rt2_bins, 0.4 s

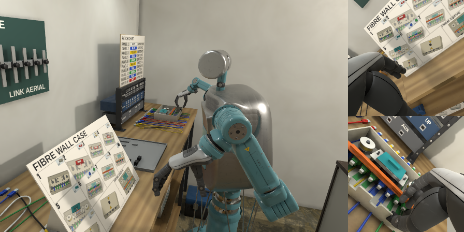R 259 -771 72, 2 -2 -100, 99 -14 3, 26, tips 15 26 124, 22 67 126, 4 68 126. L 271 541 199, 0 0 -100, -100 0 0, 96, tips 15 12 123, 21 -106 124, 4 -106 125. Base. Camera 305 1091 574, 0 -95 -30, -100 -3 8

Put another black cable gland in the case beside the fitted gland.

0 159 187 146 129 129 128 183 128 128 128 128 128 128 128 128 128 128 128 128 128 128 128 0 128 128 128 128 128 128 128 128 128 128 128 128
